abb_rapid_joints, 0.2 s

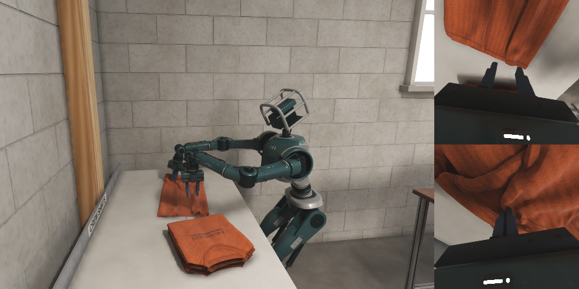R joints 85 27 -85 44 80 -78 136, 670 -291 830, 21 -3 -98, -86 48 -20, 3. L joints 86 26 -70 66 79 -104 -45, 580 184 916, 0 0 -100, -99 -12 0, 40. Torso joints 290. Base. Camera 670 1663 1527, -14 -96 -23, -99 14 0
T_ROB_R: MoveAbsJ [85.1,26.9,-85.1,43.8,79.6,-77.9,136.3], vmax, fine, tool0;
T_ROB_R: g_MoveTo 3.0;
T_ROB_L: MoveAbsJ [85.9,25.9,-70.4,65.8,79.0,-104.4,-45.1], vmax, fine, tool0;
T_ROB_L: g_MoveTo 39.6;
Set_torso [290.1];
Set_base [0.0,0.0,0.0];

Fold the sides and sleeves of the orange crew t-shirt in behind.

T_ROB_R: g_MoveTo 24.0;
Set_base [0.2,-0.1,0.0];
